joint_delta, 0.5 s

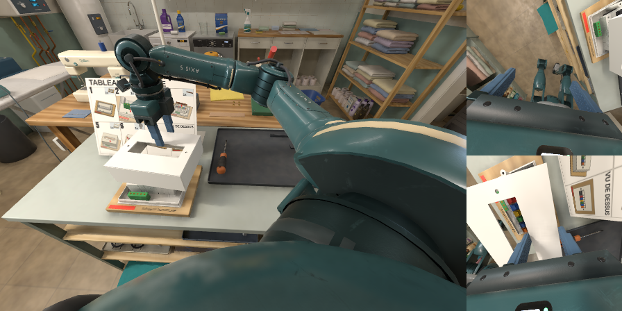R joints 89 38 -75 90 -91 104 16, 503 -191 194, -1 1 -100, 58 -82 -1, 55. L joints 119 45 -83 115 -59 105 -105, 342 161 327, 0 0 -100, 0 -100 0, 110. Torso joints 358. Base. Head -45 44. Camera 88 -58 489, 51 -51 -70, -71 -71 0

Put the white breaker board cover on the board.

R486418481406465465424490 L499500499501500499501500 B500500500
